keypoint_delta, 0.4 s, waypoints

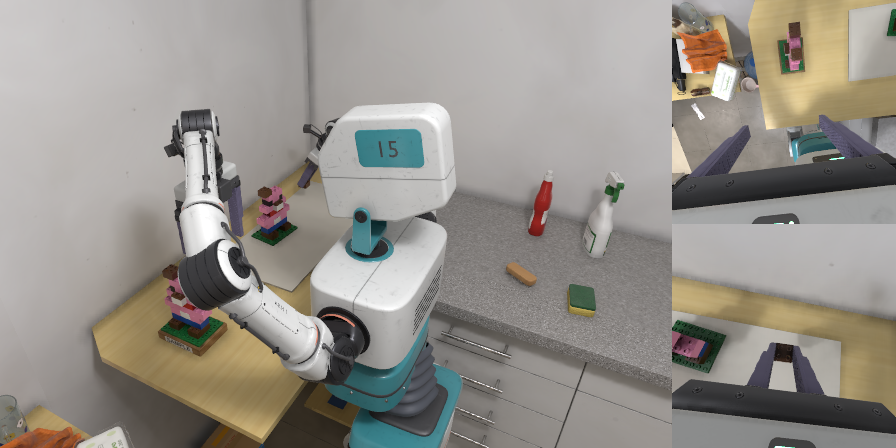R -117 907 1671, -45 86 22, 43 0 90, 30. L -243 625 873, 0 100 0, 46 0 89, 128. Base. Camera 1004, 0 55 84, 100 0 0

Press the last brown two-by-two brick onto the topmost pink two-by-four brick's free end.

R443407370508501526509501503 L500500500 B500500500
